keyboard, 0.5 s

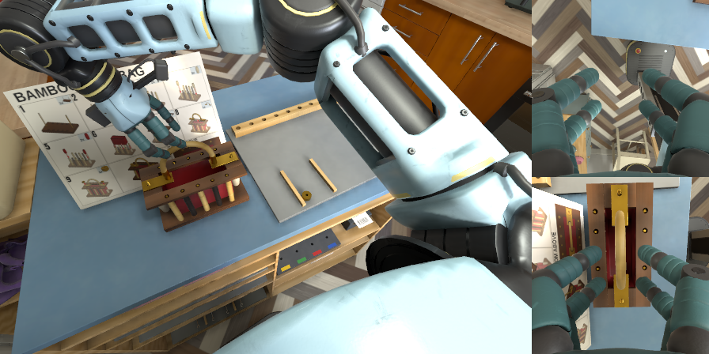R -186 326 328, 34 93 15, 41 0 -91, 33, tips 18 -25 131, 19 24 131, -19 25 131, -19 -24 131. L -387 191 33, 0 100 0, 86 0 51, 40, tips 19 28 131, 19 -28 131, -19 -28 131, -19 28 131. Base. Head -31 54. Camera 561, 0 81 59, 100 0 0

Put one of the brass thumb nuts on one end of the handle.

R> d116 f16 w29 k2 e1 j5 z7 L> d1
